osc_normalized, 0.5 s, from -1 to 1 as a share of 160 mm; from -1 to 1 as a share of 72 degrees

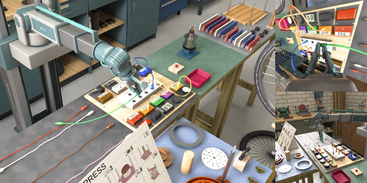R 729 34 141, 7 46 -88, -2 -89 -46, 5. Camera 1369 -743 960, -49 60 -63, 75 66 5

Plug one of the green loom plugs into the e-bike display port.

[0.104, 0.441, -0.046, -0.121, -0.294, 0.299, 1.00]
